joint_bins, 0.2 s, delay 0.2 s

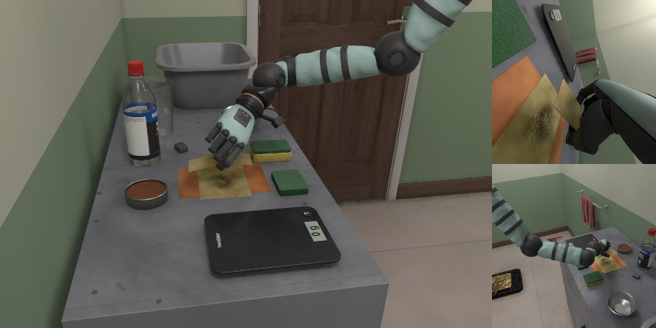R joints 48 22 62 -69 -31 -55, 524 -228 51, 61 -23 -76, 48 87 12, 2, tips 15 34 108, 22 57 109, 5 44 72, -11 40 65, -27 38 58. Torso joints 414. Base. Camera 880 544 480, -44 -78 -45, -87 49 1

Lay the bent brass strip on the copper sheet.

129 130 124 126 129 125 1 128 128 128 128 128 128 128 128 128 128 128 128 128 128 128 128 128 128 128
